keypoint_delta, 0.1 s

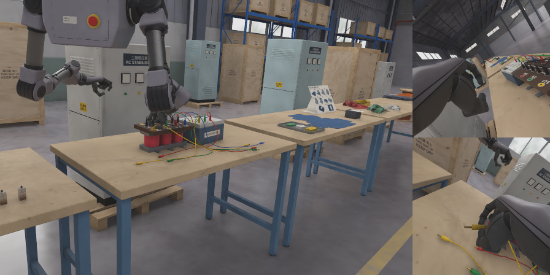R -224 381 1534, -22 98 -1, -71 -15 69, 0, tips 14 35 108, 22 54 109, 5 45 63, -12 42 56, -28 40 51. L -535 268 1832, 48 80 36, -59 60 -53, 10, tips 15 -29 108, 22 -64 109, 5 -44 75, -11 -40 66, -27 -37 59. Base. Camera 552, 2 26 97, 100 -7 0

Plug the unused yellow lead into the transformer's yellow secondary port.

R495480509510501530501496531t504513494i499489493m500500500r500500500l500499501 L500500500498503498503497503t500500500i500500500m500500500r500500500l499500500
